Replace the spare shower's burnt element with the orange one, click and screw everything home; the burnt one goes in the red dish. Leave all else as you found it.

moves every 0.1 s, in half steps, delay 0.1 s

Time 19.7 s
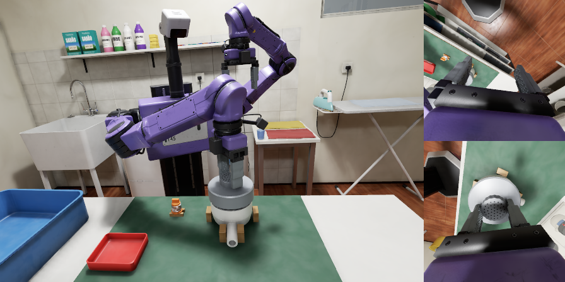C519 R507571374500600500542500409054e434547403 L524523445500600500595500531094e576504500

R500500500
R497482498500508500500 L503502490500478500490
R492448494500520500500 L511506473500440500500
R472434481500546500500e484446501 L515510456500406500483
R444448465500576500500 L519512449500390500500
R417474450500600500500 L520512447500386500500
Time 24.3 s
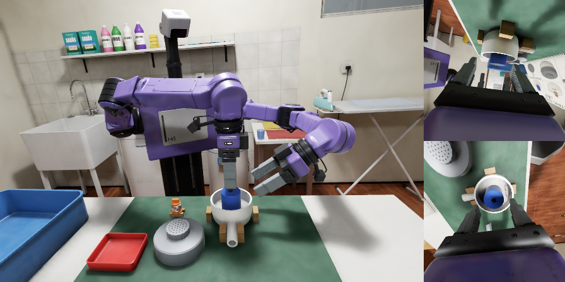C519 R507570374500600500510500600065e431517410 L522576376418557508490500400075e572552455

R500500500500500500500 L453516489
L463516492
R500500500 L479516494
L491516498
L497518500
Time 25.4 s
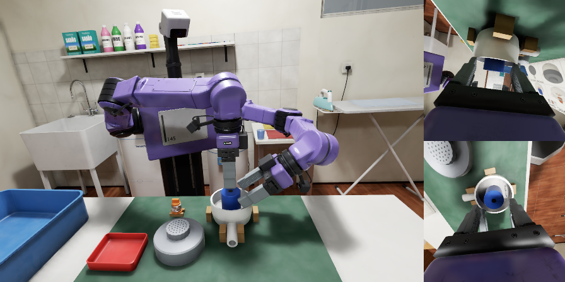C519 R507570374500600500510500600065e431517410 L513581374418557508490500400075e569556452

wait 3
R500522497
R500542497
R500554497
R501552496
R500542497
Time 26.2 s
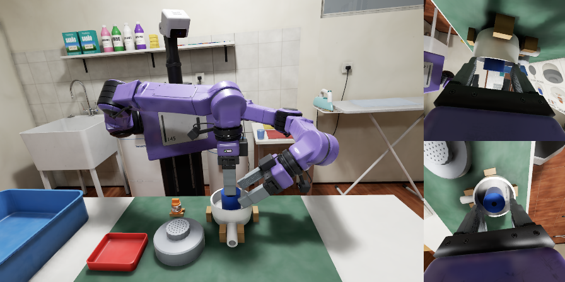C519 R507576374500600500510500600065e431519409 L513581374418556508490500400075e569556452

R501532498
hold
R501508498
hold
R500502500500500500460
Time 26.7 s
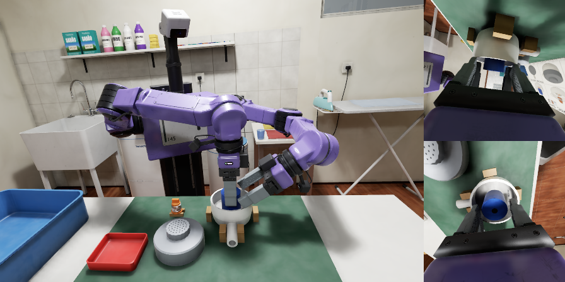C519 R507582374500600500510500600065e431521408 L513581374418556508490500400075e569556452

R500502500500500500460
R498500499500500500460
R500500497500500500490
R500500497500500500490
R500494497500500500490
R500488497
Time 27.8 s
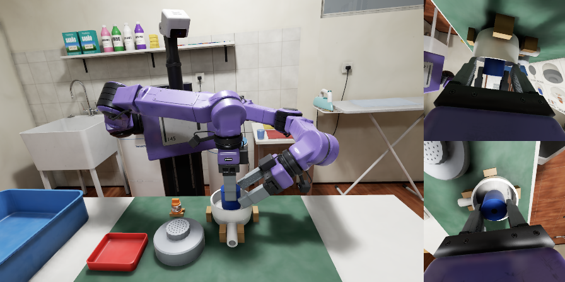C519 R507580374500600500510500600051e431519409 L513581374418556508490500400075e569556452

hold
R500462500e499494504
R496426499
R473412499
R442428501
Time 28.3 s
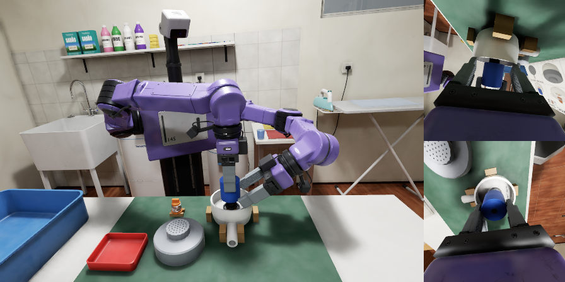C519 R506571374500600500510500600051e430518409 L513581374418556508490500400075e569556452

R406456502
R379482501e376468491
R363498502e363482492
R360502502e364492500
R362502503e369498511
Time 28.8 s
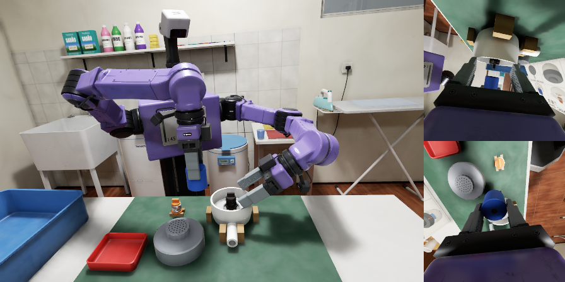C519 R482564374501600499510501600051e409510409 L513581374418556508490500400075e569556452

R364504505e374506517
R372518503
R385536503
R423566502
R462588501e460540493
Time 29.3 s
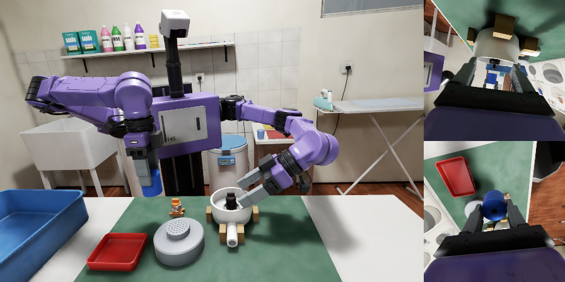C519 R453567375501600499510501600051e380512413 L513581374418557508490500400075e569556452

R490604500e484544481
R498602499e493542480
R501584498
R498560499 L501508498
R501534498
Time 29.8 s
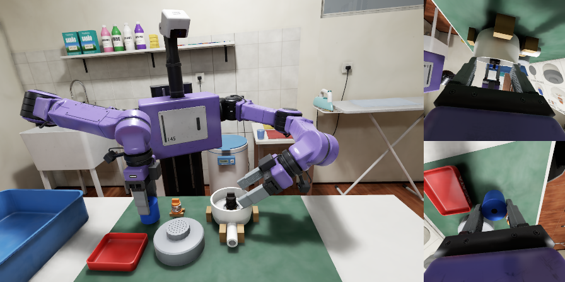C519 R451588375500600500510500600051e375520410 L513581374418556508490500400075e569556452

hold
hold
hold
R501502498501500498515
hold
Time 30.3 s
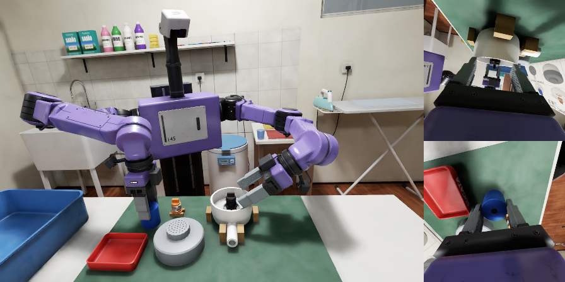C519 R451591375500600500510500600056e375522409 L513581374418557508490501400075e569556452

hold
hold
R500494500
R500466500
R503434500
R511414498e510468513
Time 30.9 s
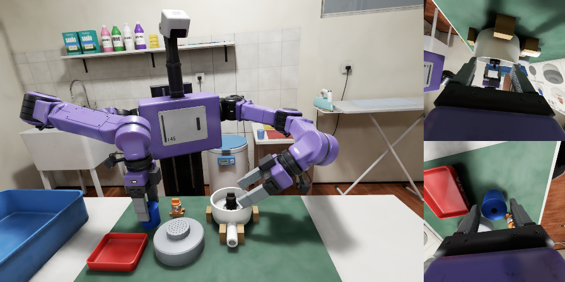C519 R450590375500600500510500600066e375521409 L513581374418556508490501400075e569556452

R524414498500500500482e524466508
R555432497e554468495
R589454495502500501480e584470486
R614476496e606478480
R624492496499500502495e614488481
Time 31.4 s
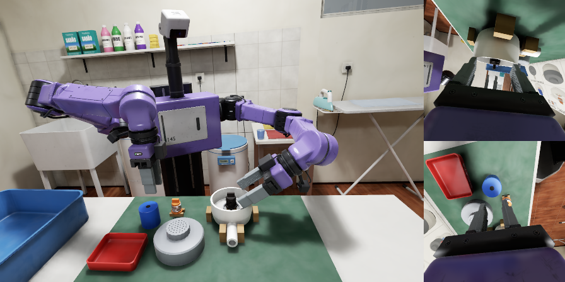C519 R459572375501600500510500600031e383513410 L513581374418557508490501400075e569556452

R626500495e616498485
R625502494e618506489
R625500494e621512496
R624502496e620520503
R616506495
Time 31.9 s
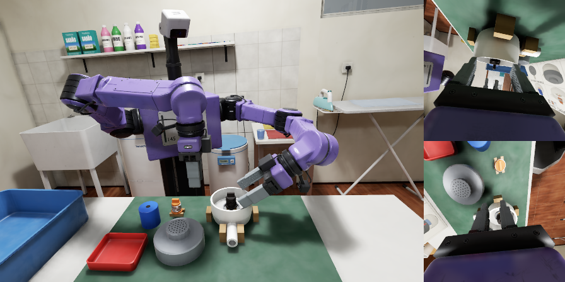C519 R487571374499600500510500600026e411513407 L513581374418557508490501400075e569556452

R601510496
R565510497
R530508497
hold
hold
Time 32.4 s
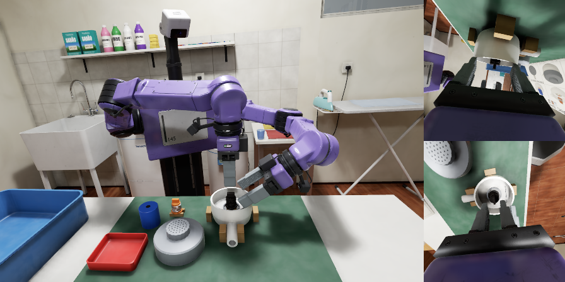C519 R507572374499600500510500600026e431518410 L513581374418556508490501400075e569556452

hold
R501500498
hold
hold
hold
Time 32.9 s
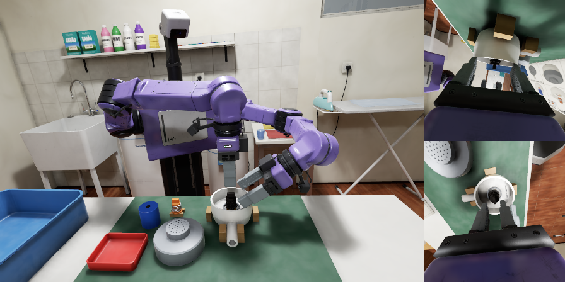C519 R507572374500600500510500600026e431518410 L513581374418557508490501400075e569556452

hold
R501528498500500500496
R501552498
R500558497
R500544497
hold
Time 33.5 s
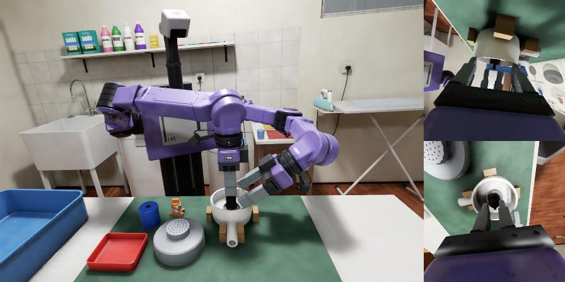C519 R507580374500600500510500600022e431520409 L513581374418556508490501400075e569556452

R501510498
hold
hold
hold
R500500500501500498478
hold
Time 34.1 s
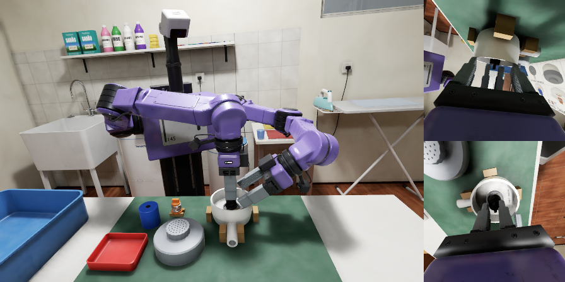C519 R507582374500600500510501600022e431521408 L513581374418556508490501400075e569556452

hold
hold
R500498497
R500492497
R500486497
R500480497e503498500
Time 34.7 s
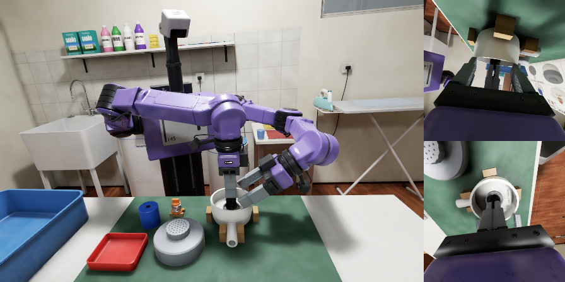C519 R507582374500600500509500600005e430521408 L513581374418556508490501400075e569556452

R500486500e500500500
Re503502500
hold
R501500498
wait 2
R488466493
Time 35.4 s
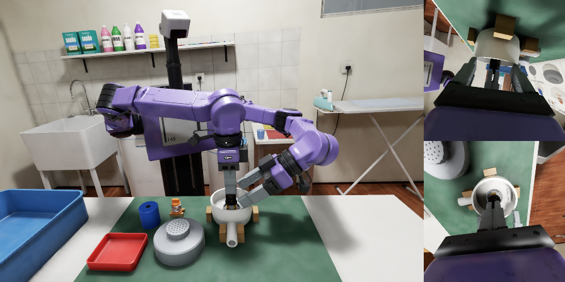C519 R507579374501600500510500600005e430520408 L513581374418557508490501400075e569556452

R468436486
R431438473
R398468463e412480484
R374492455e393490479
R367498450e389498484
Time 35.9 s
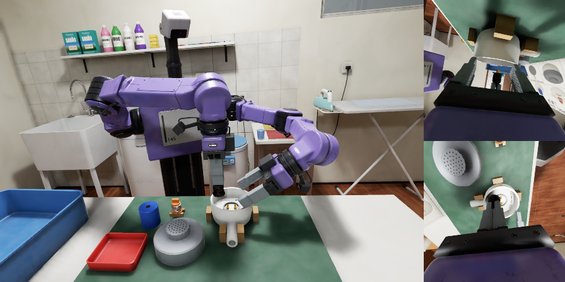C519 R496569370501600499510501600005e421515408 L513581374418556508490500400075e569556452

R368502453e396502492
R369502454e401504498
R368502453500500503500e406510502
R367502450e411514505
R367504450e416518509
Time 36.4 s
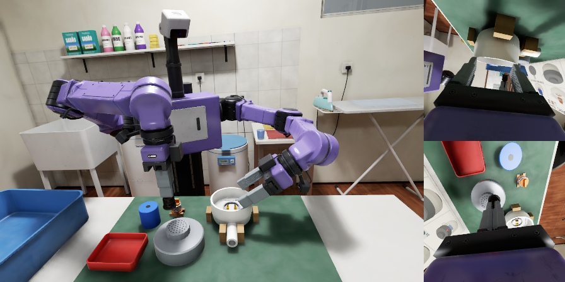C519 R466569359501600500510500600005e396515406 L513581374418556508490500400075e569556452

R372508453e424520510
R398532463e438528506
R429558474
R464566485
R486556492
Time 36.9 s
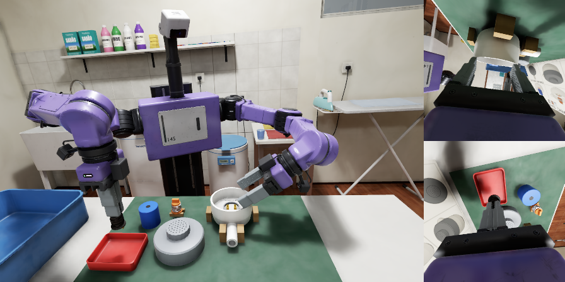C519 R440574350501600500510500600005e380521407 L513581374418557508490501400075e569556452

R497532498
R500514500
hold
hold
hold
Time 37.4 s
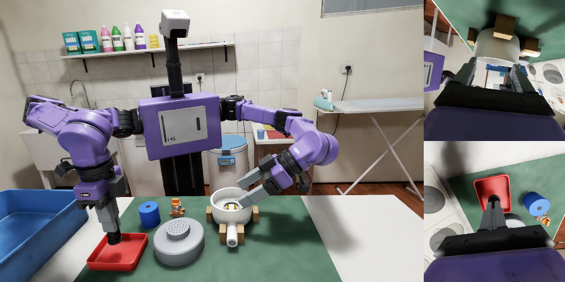C519 R438581349500600500510500600005e378524407 L513581374418557508490500400075e569556452

R503522500
R503542500
R502548501
R500536500
R500520500
hold
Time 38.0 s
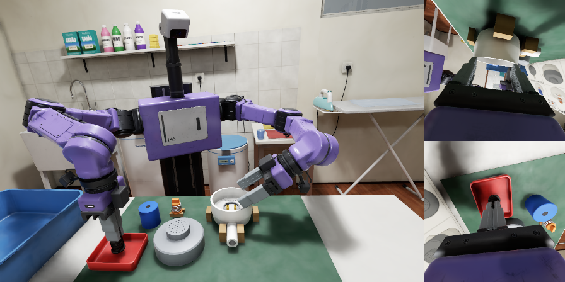C519 R439588349500600500510500600005e378526406 L513581374418556508490501400075e569556452

hold
hold
R501500498500500500519
hold
hold
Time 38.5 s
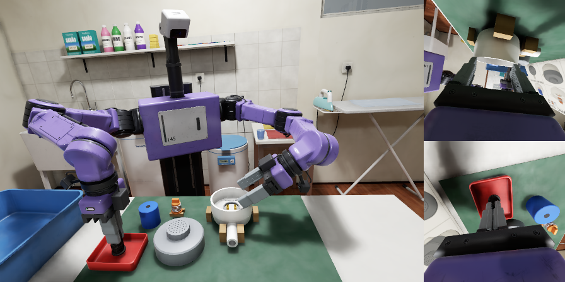C519 R438589349500600500510500600019e377526406 L513581374418557508490501400075e569556452

hold
R500496500
R503466502e500492503
R508436509500500500503e502480507
R532434534e507470510
R556454562502500501503e513468510
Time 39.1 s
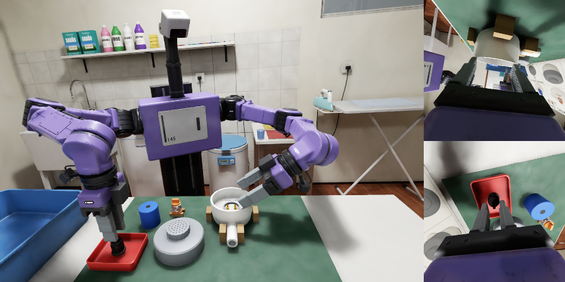C519 R439584349500600500510500600027e377525407 L513581374418557508490501400075e569556452

R574480584502500501500e517470508
R581492592e522472504
R585500597e528472503
R584502594e534474501
R578512589e538480499
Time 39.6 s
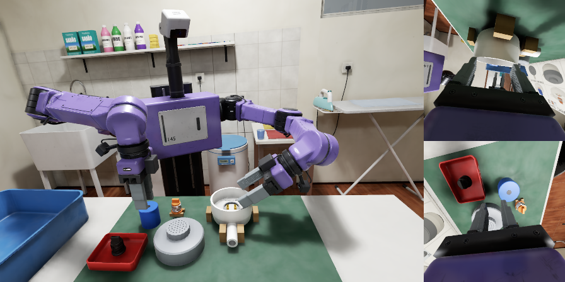C519 R455578368500600499510501600030e381518408 L513581374418557508490501400075e569556452

R569522577e538486496
R546538552e528500493
R523546525e516510489
R507536508
R502518501
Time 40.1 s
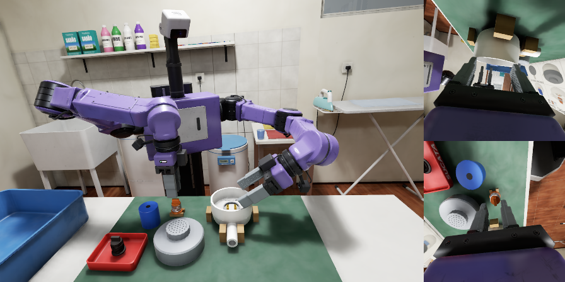C519 R468584383500600500510500600030e389515407 L513581374418556508490500400075e569556452

hold
R501500498
hold
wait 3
R501504498
R500508497
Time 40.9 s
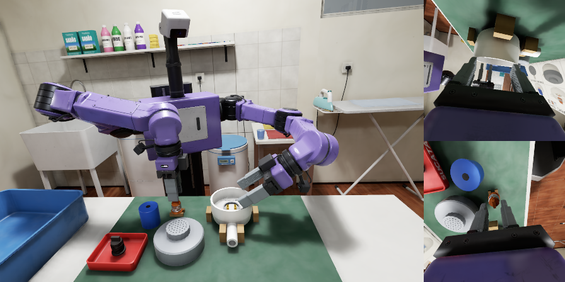C519 R468586383500600500510500600030e389516407 L513581374418557508490500400075e569556452

R500512497
R498512499
R500512500
R500512500
R500512497
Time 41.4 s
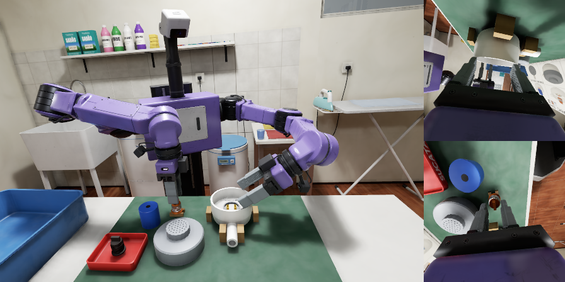C519 R468588383500600500510500600030e389517406 L513581374418557508490500400075e569556452

R500512497
hold
hold
hold
R500500500500500500470
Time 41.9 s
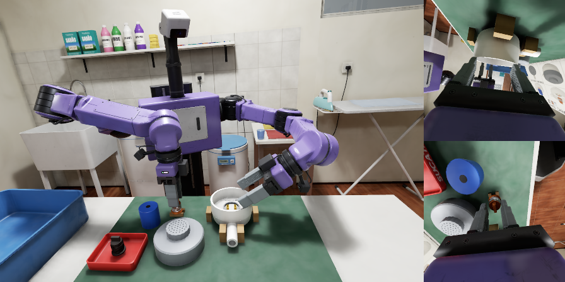C519 R468590383500600500510500600030e389518406 L513581374418557508490501400075e569556452

hold
hold
hold
R501494498
R501466498
